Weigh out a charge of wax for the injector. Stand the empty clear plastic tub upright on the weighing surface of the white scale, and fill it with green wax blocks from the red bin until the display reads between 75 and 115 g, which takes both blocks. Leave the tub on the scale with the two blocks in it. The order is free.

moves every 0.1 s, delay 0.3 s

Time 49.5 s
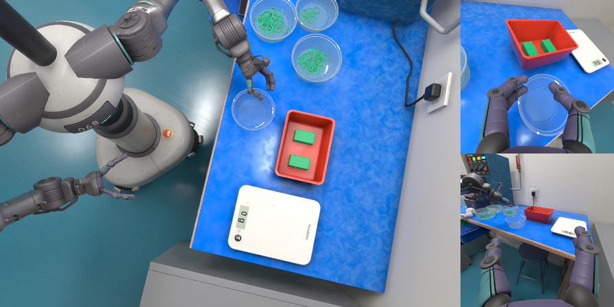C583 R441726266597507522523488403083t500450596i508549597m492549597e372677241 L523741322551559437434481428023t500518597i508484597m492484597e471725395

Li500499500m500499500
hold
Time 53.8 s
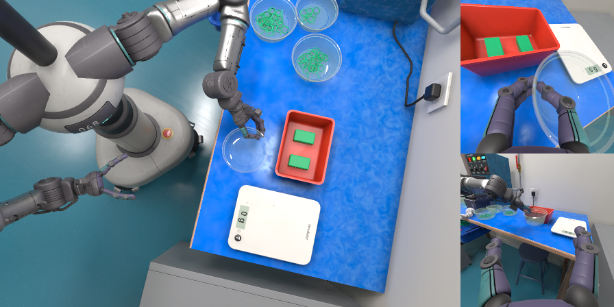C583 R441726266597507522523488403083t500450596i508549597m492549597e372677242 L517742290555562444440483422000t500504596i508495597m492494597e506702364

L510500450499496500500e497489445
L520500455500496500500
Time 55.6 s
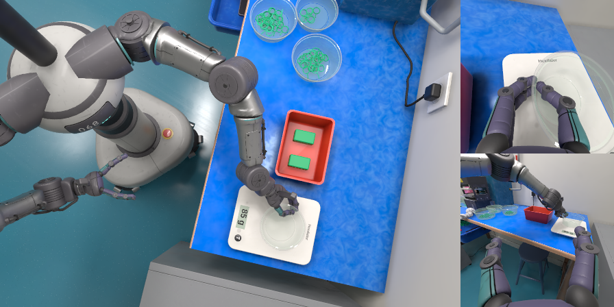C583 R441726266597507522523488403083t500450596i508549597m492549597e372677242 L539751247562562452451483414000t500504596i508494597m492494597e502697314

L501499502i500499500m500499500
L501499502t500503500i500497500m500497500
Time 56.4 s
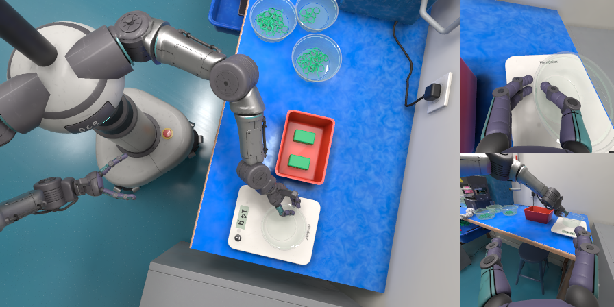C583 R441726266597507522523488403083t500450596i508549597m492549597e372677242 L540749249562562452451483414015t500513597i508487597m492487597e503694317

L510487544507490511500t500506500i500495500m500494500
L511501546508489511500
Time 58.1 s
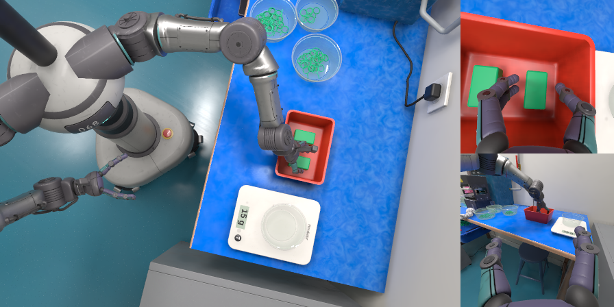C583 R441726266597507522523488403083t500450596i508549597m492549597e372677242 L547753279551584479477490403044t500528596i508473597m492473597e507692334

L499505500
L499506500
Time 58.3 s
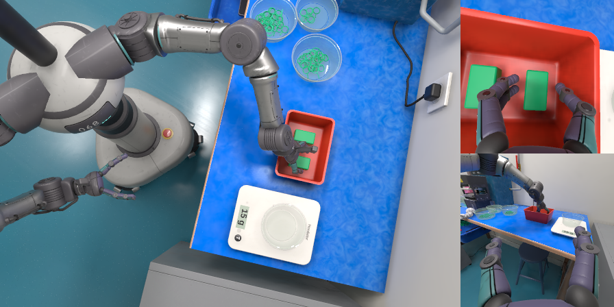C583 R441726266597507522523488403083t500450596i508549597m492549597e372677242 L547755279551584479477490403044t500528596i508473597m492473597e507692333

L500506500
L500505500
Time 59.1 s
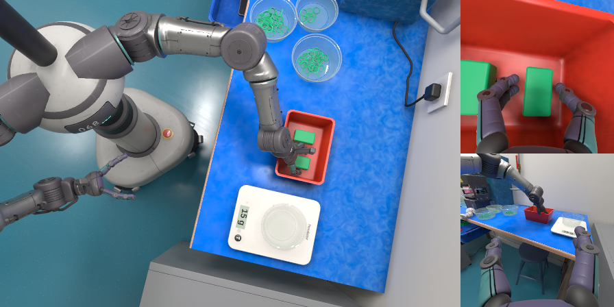C583 R441726266597507522523488403083t500450596i508549597m492549597e372677242 L547759279551584479477490403044t500528596i508473597m492473597e508694332

Lt500497500i500503500m500503500
Lt500495500i500505500m500505500
hold
Lt500495500i500505500m500505500
Lt500495500i500505500m500505500
Lt500495500i500505500m500505500
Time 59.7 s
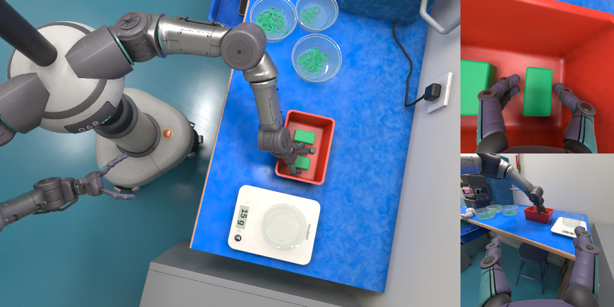C583 R441726266597507522523488403083t500450596i508549597m492549597e372677242 L547759279551584479477490403038t500525596i508476597m492476597e508694332

Lt500494500i500505500m500505500
Lt500497499i500501500m500501500
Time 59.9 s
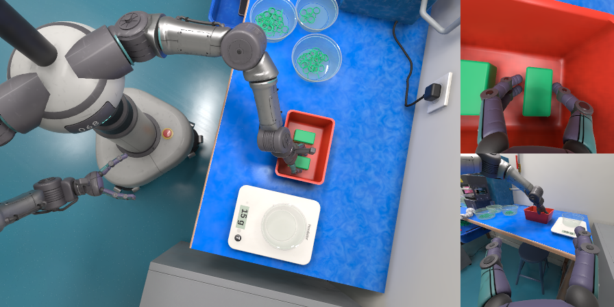C583 R441726266597507522523488403083t500450596i508549597m492549597e372677242 L547759279551584479477490403033t500523596i508478597m492478597e508694332

Lt500493498i500504499m500505499
Lt500489496i500507498m500508498
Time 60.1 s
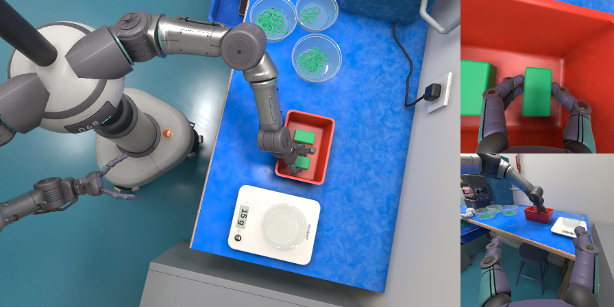C583 R441726266597507522523488403083t500450596i508549597m492549597e372677242 L547759279551584479477490403029t500521597i508481597m492480597e508694332

L500496500t500488496i500509497m500510497
L499488499500501500500t500488496i500510497m500510497
L498477496500502500500
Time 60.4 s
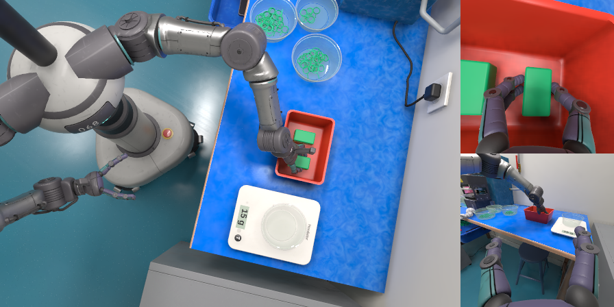C583 R441726266597507522523488403083t500450596i508549597m492549597e372677242 L547759279551584479477490403029t500520596i508480597m492480597e508694332

L498464493500503500500i500509498
L496457487500505500500
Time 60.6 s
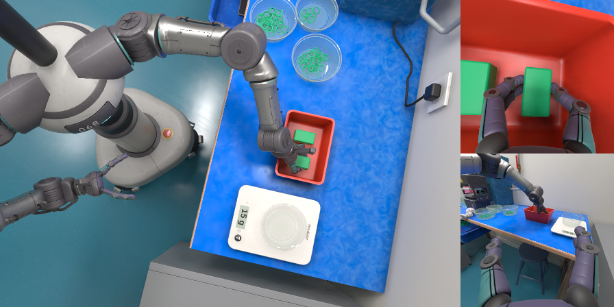C583 R441726266597507522523488403083t500450596i508549597m492549597e372677242 L547758279551584479477490403028t500519596i508481597m492480597e507693332

L493455478500509500500
L490463468500513500500
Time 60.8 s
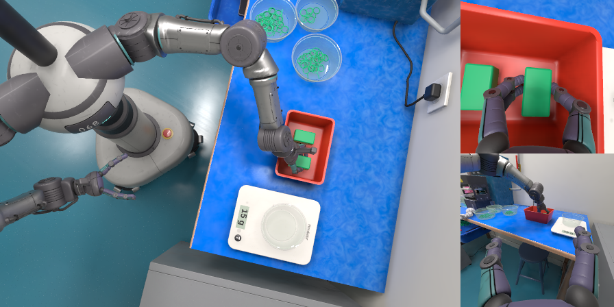C583 R441726266597507522523488403083t500450596i508549597m492549597e372677242 L547752277550584478475490404028t500520596i508481596m492480597e507690333

L488479460500516500500
L486493455500518500500
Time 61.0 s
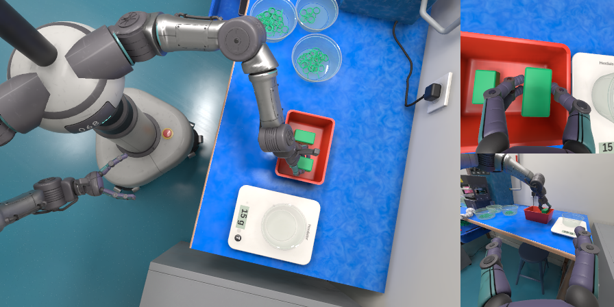C583 R441726266597507522523488403083t500450596i508549597m492549597e372677242 L546742274549584476471490405028t500520596i508481596m492480597e505686333

L486502453500519500500
L486508454500519500500
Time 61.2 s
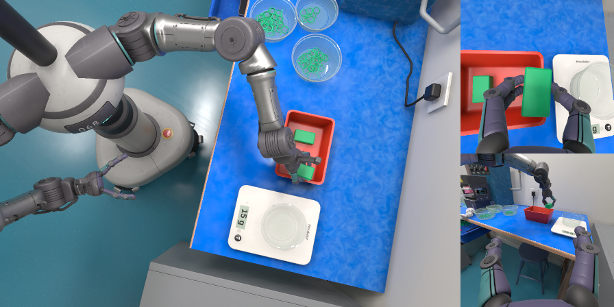C583 R441726266597507522523488403083t500450596i508549597m492549597e372677242 L543735266546584471461490409028t500520596i508481596m492480597e504685327

L487512456500518500500
L489512462500515500500
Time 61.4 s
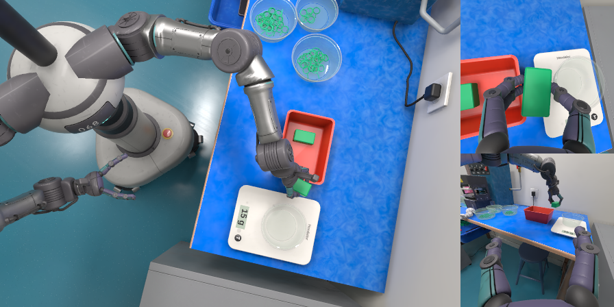C583 R441726266597507522523488403083t500450596i508549597m492549597e372677242 L540734256542584464448490415028t500519596i508481596m492480597e502688320

L492510473499511500500
L495507484499507500500
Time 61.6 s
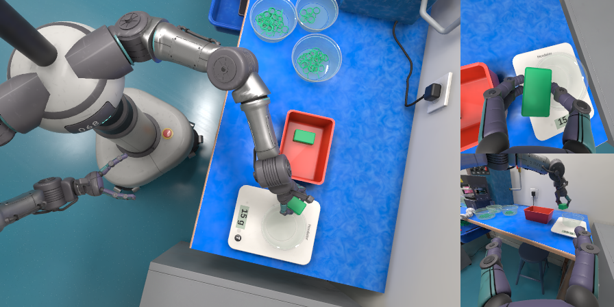C583 R441726266597507522523488403083t500450596i508549597m492549597e372677242 L537736245536584459437490423028t500519596i508481596m492480597e499693312

hold
hold
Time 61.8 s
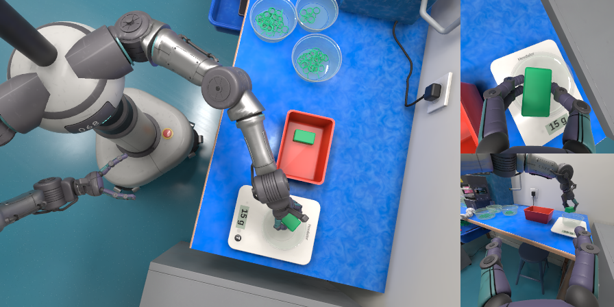C583 R441726266597507522523488403083t500450596i508549597m492549597e372677242 L535739238531584455429489430028t500519596i508481596m492480597e496698306

hold
hold
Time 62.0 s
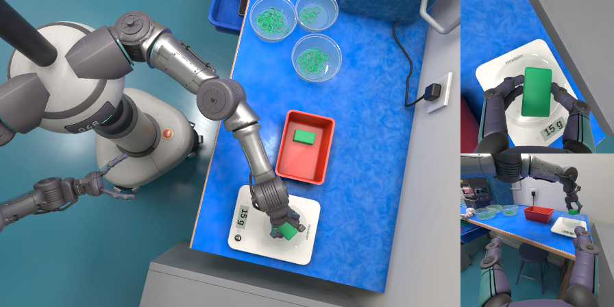C583 R441726266597507522523488403083t500450596i508549597m492549597e372677242 L534740235529584454426489434028t500519596i508481596m492480597e495699304

hold
hold
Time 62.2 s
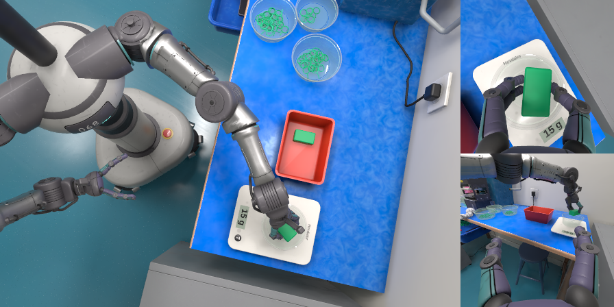C583 R441726266597507522523488403083t500450596i508549597m492549597e372677242 L534740235529583453426489433028t500519596i508481596m492480597e495699304

hold
L499508500501500499500
L499518500
L499525500
L499527500
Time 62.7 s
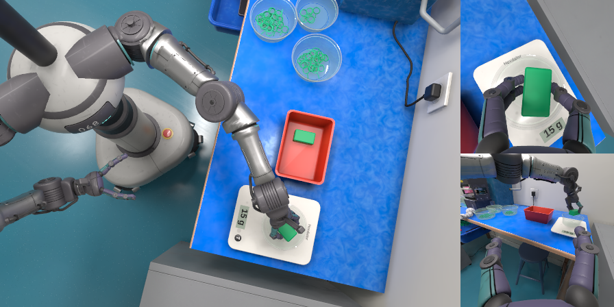C583 R441726266597507522523488403083t500450596i508549597m492549597e372677242 L534741235530583454426489433028t500519596i508481596m492480597e495700304

L500522501
L500515501
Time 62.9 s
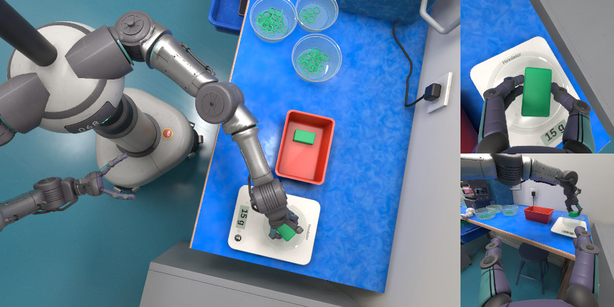C583 R441726266597507522523488403083t500450596i508549597m492549597e372677242 L534746235530584454426490433028t500519596i508481596m492480597e495703303

L499507500
hold
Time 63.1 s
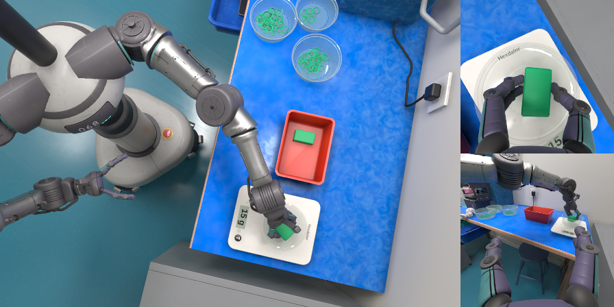C583 R441726266597507522523488403083t500450596i508549597m492549597e372677242 L533752235530584454426490433028t500519596i508481596m492480597e495706303

L500499500
hold
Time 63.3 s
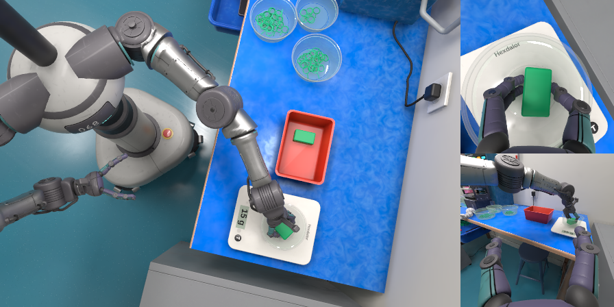C583 R441726266597507522523488403083t500450596i508549597m492549597e372677242 L534754235530584454426490433028t500519596i508481596m492480597e494707302

Lt500491498i500507498m500508498
Lt500497500i500503500m500503500
